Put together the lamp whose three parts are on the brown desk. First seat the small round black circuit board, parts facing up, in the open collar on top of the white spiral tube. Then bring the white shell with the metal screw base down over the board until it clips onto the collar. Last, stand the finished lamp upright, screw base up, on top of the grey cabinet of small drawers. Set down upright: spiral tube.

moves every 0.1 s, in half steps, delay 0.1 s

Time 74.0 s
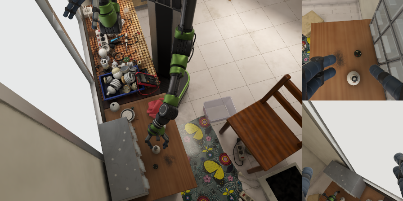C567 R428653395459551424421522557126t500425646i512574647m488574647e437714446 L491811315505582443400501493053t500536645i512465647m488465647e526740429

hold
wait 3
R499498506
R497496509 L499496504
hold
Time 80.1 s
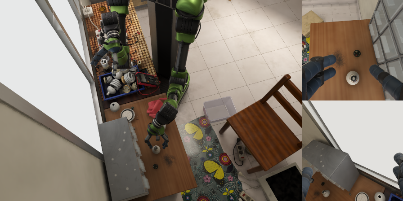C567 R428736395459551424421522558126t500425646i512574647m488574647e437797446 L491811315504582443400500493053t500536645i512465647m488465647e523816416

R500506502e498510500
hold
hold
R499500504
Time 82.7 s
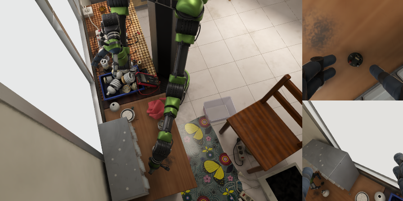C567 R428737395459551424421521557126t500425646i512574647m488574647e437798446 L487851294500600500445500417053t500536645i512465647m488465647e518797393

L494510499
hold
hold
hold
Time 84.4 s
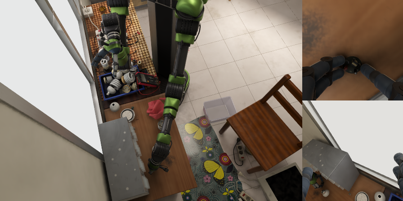C567 R428737395459551424421521557126t500425646i512574647m488574647e437798446 L486858293500600500445500417023t500521645i512480647m488480647e517796392

Lt500495500i500505500m500505500
Lt500499500i500503500m500506500
Lt500498499i500503499m500502499
Lt500495498i500505498m500504498
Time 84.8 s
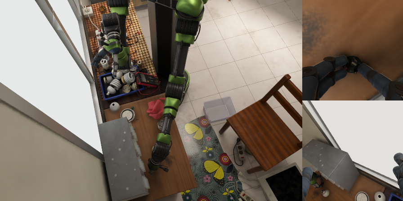C567 R428737395459551424421521557126t500425646i512574647m488574647e437798446 L486857293500600500445500417016t500517646i512483647m488484647e517796392

Li500504498m500502498
hold
hold
L499482504t500496499
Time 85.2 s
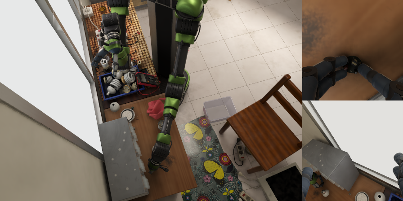C567 R428737395459551424421521557126t500425646i512574647m488574647e437798446 L486858293500600500445500417016t500517645i512483647m488484647e517796392

L499464506m500503499
L501440516m500504499
L504422532500502500500t500498499i500502499
L505408552500510500500t500497499i500502500m500503500
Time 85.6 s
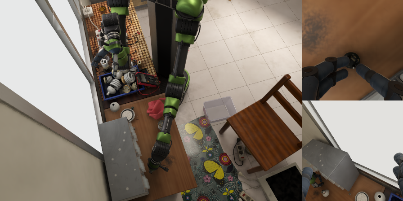C567 R428737395459551424421521558126t500425646i512574647m488574647e437798446 L486853294500600500445500417010t500513645i512487646m488486646e517797393

L506414556500514500500t500498501i500502501m500503501
L505442542502512500500i500502501
Lt500498502i500503501m500503501
Lt500497500i500504500m500504500
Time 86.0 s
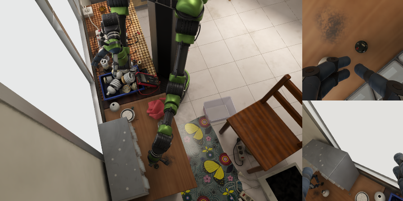C567 R428737395459551424421522557126t500425646i512574647m488574647e437798446 L487840301500600499440499420005t500511645i512488646m488489646e518803398

Lt500495500i500505500m500505500
L498498502t500495500i500505500m500505500
Lt500498500i500502500m500501500
L500502500500504500500t500503500i500497500m500496500
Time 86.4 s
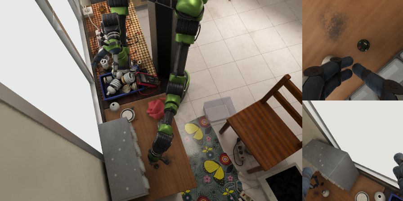C567 R428737395459551424421521558126t500425646i512574647m488574647e437798446 L487839302500600500439500421000t500507645i512493647m488494647e518803398

L501508494500508500500t500514501i500487501m500486501
L504518485500516500500t500522500i500479500m500478500
L504528479498522500500t500521500i500479500m500479500
L504536475498528500500m500486499
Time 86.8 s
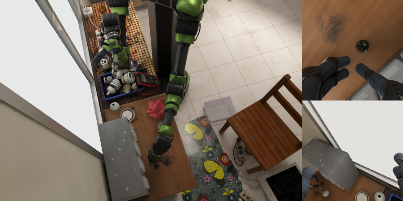C567 R428737395459551424421522557126t500425646i512574647m488574647e437798446 L488840301500600500436500423016t500517646i512484647m488484647e518802397

L501542473498532500500
L500544476500532500500
L499544482500530500500
L496540489498524500500
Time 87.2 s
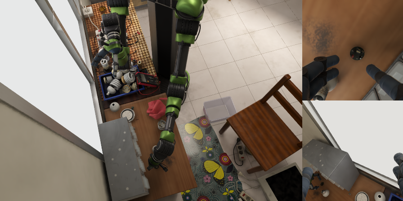C567 R428737395459551424421521557126t500425646i512574647m488574647e437798446 L488847296500600500424500436043t500531646i512470647m488470646e519796392

L495536495
L496526499
L496514503500502500500
L498504502
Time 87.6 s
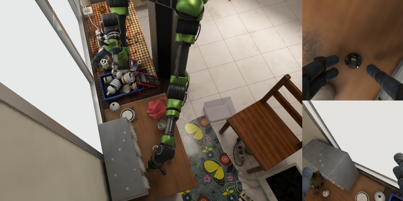C567 R428737395459551424421521558126t500425646i512574647m488574647e437798446 L487854294500600500417500444044t500531646i512470647m488470646e519792389

hold
hold
hold
L501504504t500495500i500505500m500505500
L501510504
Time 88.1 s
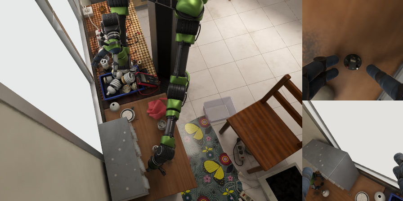C567 R428737395459551424421521557126t500425646i512574647m488574647e437798446 L487855294500600500417500444044t500531646i512470647m488470646e519792389

L499512504t500495500i500505500
L498508502t500495500i500505500m500504500
L498504502t500495500i500505500m500504500
Lt500495500i500505500m500504500
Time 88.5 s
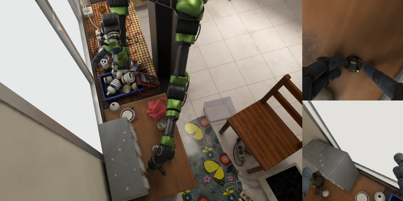C567 R428737395459551424421521557126t500425646i512574647m488574647e437798446 L487857294500600500417500444033t500526646i512475647m488475646e519791388

Lt500495500i500505500m500504500
Lt500495500i500505500m500504500
Lt500495500i500505500m500504500
Lt500495500i500505500m500504500
